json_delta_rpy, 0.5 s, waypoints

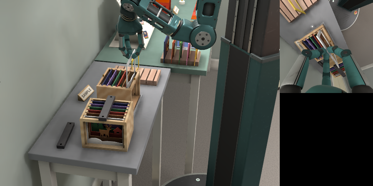R 283 -198 1018, -4 3 -100, 18 98 2, 0, tips 0 -7 151, 9 5 152, -6 3 151. Base. Camera 897 1056 1673, -40 -76 -51, -89 46 0

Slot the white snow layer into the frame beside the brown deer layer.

{"arm": {"position": {"x": -0.1, "y": 0.4, "z": -74.6}, "rotation": {"roll": -0.1, "pitch": -0.1, "yaw": 0.0}, "grip": 0.02, "thumb": {"thumb_x": 0.0, "thumb_y": 11.3, "thumb_z": -6.4}, "index": {"index_x": -20.2, "index_y": -11.5, "index_z": -13.4}, "middle": {"middle_x": 16.8, "middle_y": -9.6, "middle_z": -12.3}}}
